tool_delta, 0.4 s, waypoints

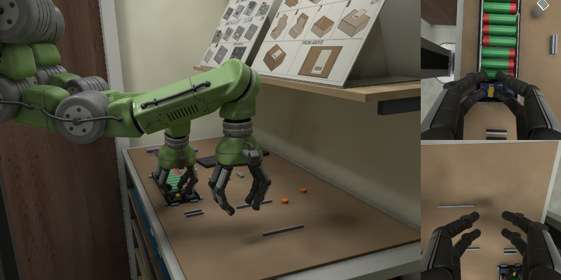R 45 335 748, -1 100 0, -95 -1 -31, 39, tips 19 -28 146, 18 28 146, -18 27 147, -18 -28 147. L -112 382 965, -11 94 31, 94 0 33, 13, tips 18 15 146, 18 -14 146, -18 -16 146, -18 14 146. Base. Camera 1279, -1 25 97, 100 5 0

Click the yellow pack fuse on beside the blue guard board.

R500500500500500500501t500500500i500500500m500500500r500499500 L503500495500500500504t500503501i500500500m500500500r500505501 B500500500
